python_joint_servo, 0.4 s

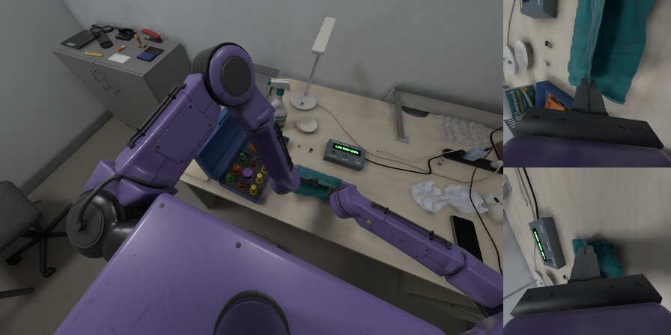R joints 57 55 89 125 -9 96 142, 467 -197 63, 58 -16 -80, -81 -5 -58, 2. L joints 114 -8 35 111 31 52 44, 462 1 53, 58 -10 -81, -81 -5 -58, 6. Torso joints 751. Base. Head 25 62. Camera 108 27 698, 43 20 -88, 42 -91 0
right.servo_j([0.995, 0.964, 1.549, 2.181, -0.156, 1.668, 2.481])
right.gripper.move(0.002)
left.servo_j([1.997, -0.139, 0.603, 1.945, 0.534, 0.915, 0.769])
left.gripper.move(0.006)
torso.move(0.751)
base.move(0.000, 0.000, 0.000)
head.move(0.435, 1.082)

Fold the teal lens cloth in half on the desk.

right.servo_j([0.869, 0.985, 1.437, 2.210, -0.518, 1.634, 2.692])
right.gripper.move(0.001)
left.servo_j([1.865, -0.250, 0.564, 1.963, 0.241, 1.255, 0.873])
left.gripper.move(0.000)
